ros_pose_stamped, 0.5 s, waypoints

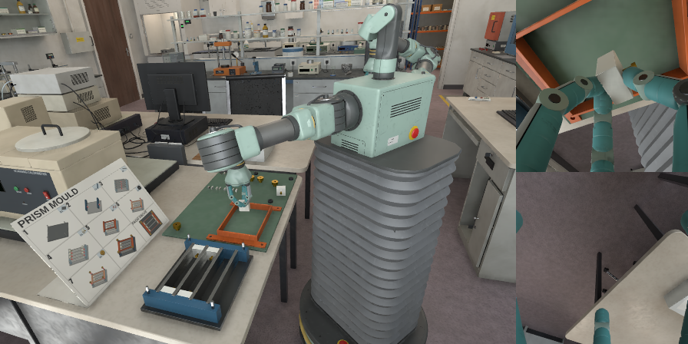R 284 -299 373, 0 0 -100, 72 70 0, 142, tips 0 -82 147, 71 41 147, -71 41 147. L 241 423 104, -2 -4 -100, 72 -69 1, 11, tips 0 29 146, 5 -2 147, -5 -2 147. Base. Camera -598 861 692, 76 -47 -44, -55 -84 -6
right_pose: {position: {x: 0.2840, y: -0.2994, z: 0.3728}, orientation: {x: -0.389, y: -0.921, z: 0.000, w: 0.001}}
right_gripper: {position: 0.1421}
right_thumb: {thumb_x: 0.0000, thumb_y: -0.0818, thumb_z: 0.1467}
right_index: {index_x: 0.0707, index_y: 0.0408, index_z: 0.1467}
right_middle: {middle_x: -0.0707, middle_y: 0.0408, middle_z: 0.1467}
left_pose: {position: {x: 0.2411, y: 0.4232, z: 0.1040}, orientation: {x: 0.920, y: 0.391, z: -0.020, w: 0.016}}
left_gripper: {position: 0.0108}
left_thumb: {thumb_x: 0.0000, thumb_y: 0.0290, thumb_z: 0.1457}
left_index: {index_x: 0.0052, index_y: -0.0017, index_z: 0.1472}
left_middle: {middle_x: -0.0054, middle_y: -0.0019, middle_z: 0.1466}
base: {forward: 0.0000, left: 0.0000, turn_left: 0.000}

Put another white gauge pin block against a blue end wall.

right_pose: {position: {x: 0.2841, y: -0.2995, z: 0.3728}, orientation: {x: -0.389, y: -0.921, z: 0.000, w: 0.001}}
left_pose: {position: {x: 0.1094, y: 0.5702, z: 0.1071}, orientation: {x: 0.930, y: 0.366, z: -0.030, w: 0.013}}
left_gripper: {position: 0.0177}
left_thumb: {thumb_x: 0.0000, thumb_y: 0.0152, thumb_z: 0.1404}
left_index: {index_x: -0.0160, index_y: 0.0096, index_z: 0.1319}
left_middle: {middle_x: 0.0149, middle_y: 0.0083, middle_z: 0.1323}
